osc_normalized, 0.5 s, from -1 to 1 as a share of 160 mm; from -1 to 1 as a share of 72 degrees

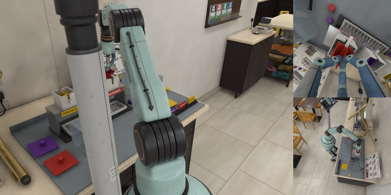R 584 -277 247, 12 0 -99, 1 100 0, 0, tips 0 -9 144, 5 4 145, -4 4 146. Base. Camera -334 389 698, 60 -63 -49, -72 -70 1

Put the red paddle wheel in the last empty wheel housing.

[-0.014, -0.001, -0.060, 0.001, 0.036, 0.000, 0.49, 0.000, 0.000, 0.000, 0.000, 0.000, 0.000, 0.000, 0.000, 0.000, 0.000, 0.000, 0.000]
